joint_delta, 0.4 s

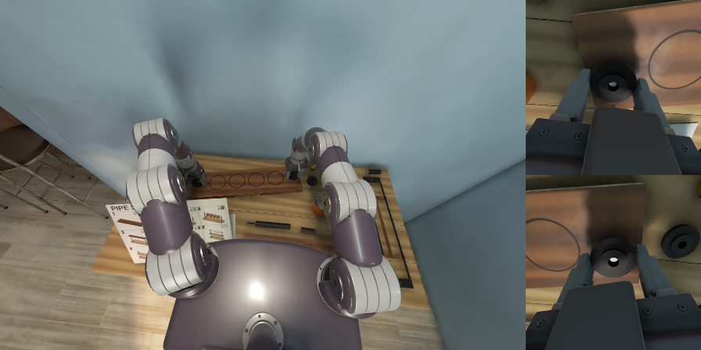R joints -10 71 10 62 1 37 -8, 557 -97 68, -1 1 -100, 30 -95 -1, 57. L joints 24 58 22 74 0 25 -30, 470 375 68, 0 1 -100, -11 -99 -1, 57. Torso joints 803. Base. Camera 14 8 886, 54 5 -84, 9 -100 0

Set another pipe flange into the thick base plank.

R500512499490500499500487 L500512500492500497500487 B500500500
